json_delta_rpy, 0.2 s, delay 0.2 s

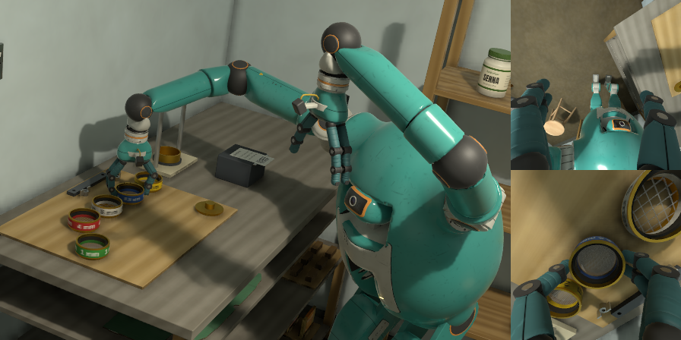R 470 -543 837, 0 -1 -100, 98 -21 0, 69, tips 0 -43 146, 12 43 147, -12 44 147. L 423 121 1205, 0 0 -100, 0 -100 0, 126, tips 0 75 145, 12 -74 147, -12 -74 147. Base. Camera 1378 1222 1774, -55 -74 -39, -83 53 15

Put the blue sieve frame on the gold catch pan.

{"right": {"position": {"x": -2.0, "y": -2.3, "z": 34.8}, "grip": 0.43}}
